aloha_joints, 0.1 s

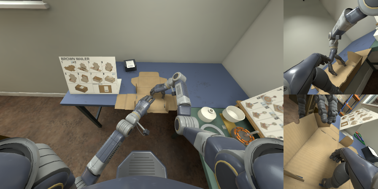R joints 3 43 2 51 36 -90 -86, 569 -130 797, 1 0 -100, 15 99 1, 69, tips 16 5 124, 21 88 125, 4 89 125, -12 89 122, -28 91 109. L joints -32 -11 -2 105 3 -15 -3, 435 -52 870, 55 -38 -74, -61 42 -67, 96, tips 19 15 122, 21 -103 125, 4 -103 126, -12 -104 122, -28 -101 104. Torso joints 579. Base. Head 0 53. Camera 103 1 1433, 61 0 -79, 0 -100 0
[-0.550, -0.197, -0.041, 1.828, 0.046, -0.254, -0.052, 1.00, 0.019, 0.015, 0.122, 0.021, -0.103, 0.125, 0.004, -0.103, 0.126, -0.012, -0.104, 0.122, -0.028, -0.101, 0.104, 0.055, 0.745, 0.038, 0.883, 0.624, -1.570, -1.494, 0.72, 0.016, 0.005, 0.124, 0.021, 0.088, 0.125, 0.004, 0.089, 0.125, -0.012, 0.089, 0.122, -0.028, 0.091, 0.109, 0.579, 0.000, 0.000, 0.000, 0.001, 0.918]

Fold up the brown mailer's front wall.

[-0.707, -0.069, 0.203, 1.812, 0.378, -0.454, -0.373, 1.00, 0.013, 0.011, 0.123, 0.021, -0.105, 0.125, 0.004, -0.106, 0.126, -0.012, -0.106, 0.122, -0.028, -0.104, 0.102, 0.061, 0.737, 0.045, 0.845, 0.632, -1.550, -1.527, 0.69, 0.014, 0.006, 0.125, 0.021, 0.089, 0.125, 0.004, 0.088, 0.125, -0.012, 0.088, 0.122, -0.028, 0.091, 0.108, 0.579, 0.000, 0.000, 0.000, 0.002, 0.918]
